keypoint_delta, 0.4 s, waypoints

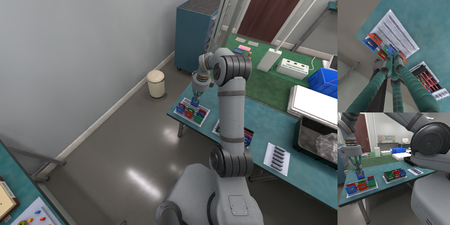R 183 675 528, 0 100 1, 55 -1 83, 5. Base. Camera 1584, 0 84 54, 100 0 0

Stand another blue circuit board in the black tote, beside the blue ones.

R566471455502501503496501494 B500500500
